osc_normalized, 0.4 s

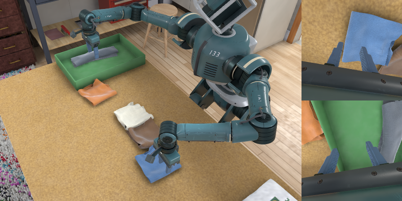R 483 -464 141, -1 0 -100, 12 -99 0, 64. L 501 281 61, 0 -4 -100, 0 -100 4, 40. Base. Camera 871 787 999, -37 -62 -69, -86 51 1

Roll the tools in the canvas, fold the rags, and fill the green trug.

[0.108, 0.440, -0.037, -0.006, 0.005, 0.034, -0.06, 0.000, 0.000, 0.000, 0.000, 0.000, 0.000, 0.27, 0.000, 0.000, 0.000]
